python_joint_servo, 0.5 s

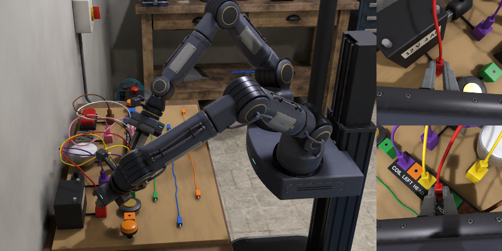R joints -37 51 -20 92 52 14 -70, 580 76 70, 46 45 -77, 70 -71 0, 12. L joints 23 48 3 64 22 49 -84, 665 330 71, 45 -45 -77, -71 -70 0, 12. Torso joints 504. Camera 539 1444 913, -9 -87 -48, -100 10 0
right.servo_j([-0.640, 0.899, -0.343, 1.603, 0.910, 0.244, -1.223])
right.gripper.move(0.012)
left.servo_j([0.406, 0.830, 0.047, 1.109, 0.386, 0.856, -1.462])
left.gripper.move(0.012)
torso.move(0.504)

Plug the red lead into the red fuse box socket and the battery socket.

right.servo_j([-0.645, 0.900, -0.350, 1.602, 0.908, 0.249, -1.218])
right.gripper.move(0.027)
left.servo_j([0.405, 0.830, 0.046, 1.106, 0.386, 0.860, -1.459])
left.gripper.move(0.027)
